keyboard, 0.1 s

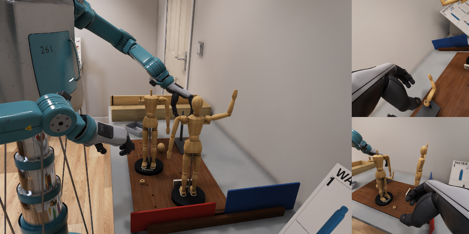R -148 350 623, -11 82 56, 98 0 19, 33, tips 15 23 125, 24 71 126, 6 71 125. L 56 378 989, 12 98 -17, -99 13 7, 36, tips 15 -21 124, 24 -72 125, 7 -73 125. Base. Camera 1333, 2 36 93, 100 -6 0

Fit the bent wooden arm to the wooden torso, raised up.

L> d3 f12 w4 k1 q3 j1
